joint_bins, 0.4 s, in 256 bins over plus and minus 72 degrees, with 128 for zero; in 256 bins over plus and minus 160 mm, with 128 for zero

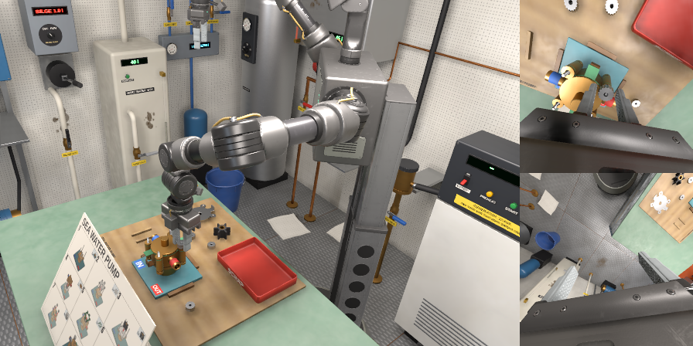R joints 141 8 -141 65 -84 61 126, 573 -241 543, 0 0 -100, 0 100 0, 110. L joints 102 52 -127 102 -61 2 -166, 488 413 132, 0 -1 -100, -83 56 -1, 34. Torso joints 888. Base. Camera 235 1295 909, 4 -86 -51, -99 -9 7

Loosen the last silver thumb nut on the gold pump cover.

128 128 128 128 128 128 128 255 127 127 129 128 126 128 141 0 128 128 128 128
